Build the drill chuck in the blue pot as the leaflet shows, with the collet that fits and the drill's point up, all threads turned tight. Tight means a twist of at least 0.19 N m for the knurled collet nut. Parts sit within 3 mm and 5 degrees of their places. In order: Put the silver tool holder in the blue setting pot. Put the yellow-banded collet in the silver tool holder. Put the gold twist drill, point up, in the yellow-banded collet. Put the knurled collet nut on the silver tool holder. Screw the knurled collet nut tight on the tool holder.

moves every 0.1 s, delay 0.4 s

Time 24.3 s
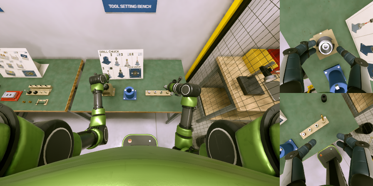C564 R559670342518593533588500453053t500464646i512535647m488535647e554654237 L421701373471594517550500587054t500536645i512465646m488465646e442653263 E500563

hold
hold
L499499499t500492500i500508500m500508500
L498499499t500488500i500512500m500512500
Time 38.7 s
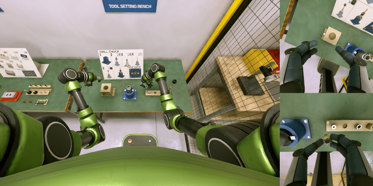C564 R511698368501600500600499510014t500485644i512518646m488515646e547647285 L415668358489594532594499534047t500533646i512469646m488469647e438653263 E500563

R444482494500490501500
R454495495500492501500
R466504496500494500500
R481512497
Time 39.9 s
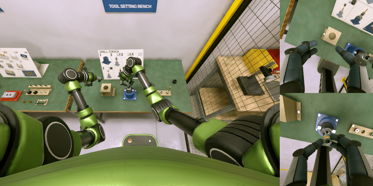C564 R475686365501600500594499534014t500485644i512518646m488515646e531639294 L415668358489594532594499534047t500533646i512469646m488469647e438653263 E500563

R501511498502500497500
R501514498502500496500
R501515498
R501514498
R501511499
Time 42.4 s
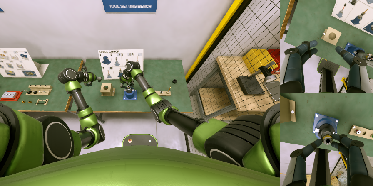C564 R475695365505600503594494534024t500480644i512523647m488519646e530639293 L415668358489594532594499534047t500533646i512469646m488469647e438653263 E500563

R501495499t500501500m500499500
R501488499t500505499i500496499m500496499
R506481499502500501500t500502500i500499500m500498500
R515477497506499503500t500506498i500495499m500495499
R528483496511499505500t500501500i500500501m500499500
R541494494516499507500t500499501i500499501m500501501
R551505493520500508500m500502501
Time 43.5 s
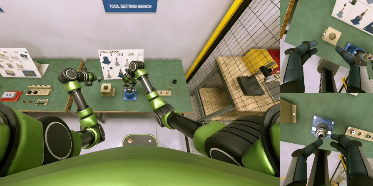C564 R481688365501599512594495534019t500482645i512519647m488517646e536644286 L415668358489594532594499534047t500533646i512469646m488469647e438653263 E500563

R557514493524500509500
R556514492524500509500
R556514492524500509500
R556514493524500509500
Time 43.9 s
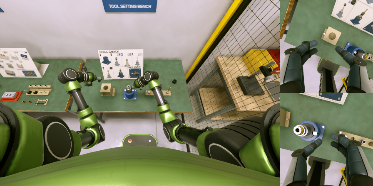C564 R499692363490592537594497534021t500480646i512519647m488519647e548652267 L415668358489594532594499534047t500533646i512469646m488469647e437653263 E500563

R556514494524499509500
R556515494524499509500
R556515494524500509500
R556515494525500509500
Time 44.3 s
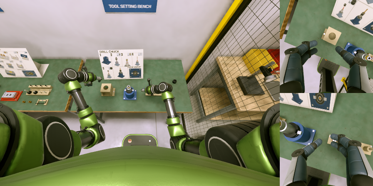C564 R517696362481578559594498533021t500480646i512519647m488519647e555655249 L415668358489594532594499534047t500533646i512469646m488469647e437653264 E500563

R555515494525500509500
R555514495525500509500
R555514495524500509500
R555514495524500509500
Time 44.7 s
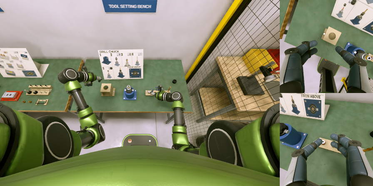C564 R535700361473558577594499534021t500480646i512519647m488519647e554654239 L415668358489594532594499534047t500533646i512469646m488469647e437653264 E500563

R554514496523500509500
R547514500521500508500
R536514509517500507500
R521513516512500505500
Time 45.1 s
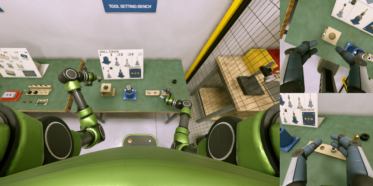C564 R553705360467532589594500535021t500480646i512519647m488519647e553655244 L415668358489594532594499534047t500533646i512469646m488469647e437653264 E500563

R507510521
R498507521
R494504519
R494502514
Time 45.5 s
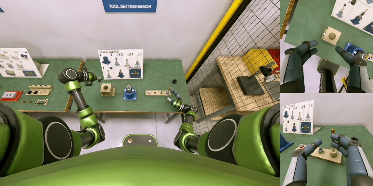C564 R568709360465506594594500535021t500480646i512519647m488519647e563654259 L415668358489594532594499534047t500533646i512469646m488469647e437653264 E500563

R496500507
hold
hold
hold
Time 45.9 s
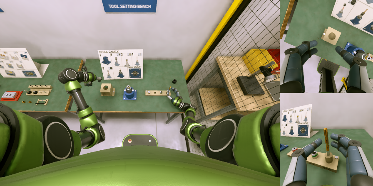C564 R570712366465500594594501535021t500480646i512519647m488519647e571650271 L415668358489594532594499534047t500533646i512469646m488469647e437653263 E500563

R500499499500501499500t500505500i500495500m500495500
Ri500494500m500494500
R499499499501501499500t500505500i500494500
Rt500505500i500494500m500494500
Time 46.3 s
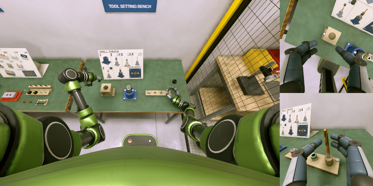C564 R569712369465500594594501535021t500480646i512519647m488519647e572650273 L415668358489594532594499534047t500533646i512469646m488469647e437653263 E500563

Rt500505500i500494500m500494500
Rt500505500i500494500m500494500
Rt500502499i500498499m500498499
R500498499t500505498i500496498m500496498
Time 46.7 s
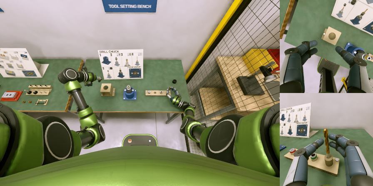C564 R569712369466500594594500534011t500485646i512513647m488513647e571650272 L415668358489594532594499534047t500533646i512469646m488469647e437653264 E500563

R500494499t500509495i500493496m500493496
R500488499t500511495i500492496m500492496
R500482498
R500477498m500492497
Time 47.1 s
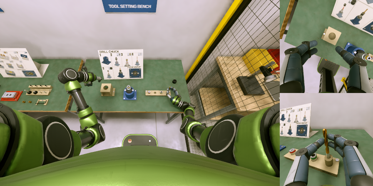C564 R569712369466500594594499534006t500487646i512510648m488511648e571650272 L415668358489594532594499534047t500533646i512469646m488469647e437653263 E500563

R499471498
R496466499
R484464498500499500500
R471465498
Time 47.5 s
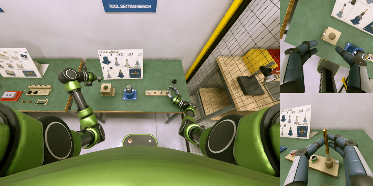C564 R569709369466500594594499534004t500488645i512510646m488510646e569651269 L415668358489594532594499534047t500533646i512469646m488469647e437653263 E500563

R456468497500498500500
R446470496501497500500
R440472495501496500500
R437472495501496501500
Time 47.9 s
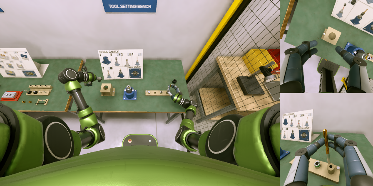C564 R566699369466501594594499534004t500489645i512510646m488510647e563653261 L415668358489594532594499534047t500533646i512469646m488469647e437653264 E500563

R437472495501496501500
R436472495501496500500
R437472495501496500500
R436472495501496500500
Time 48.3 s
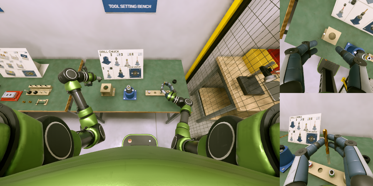C564 R549689368463501593593499537004t500489645i512510646m488510647e556655250 L415668358489594532594499534047t500533646i512469646m488469647e437653264 E500563

R436473495500496500500
R436473496500496500500
R436473496500496500500
R436473496501496500500
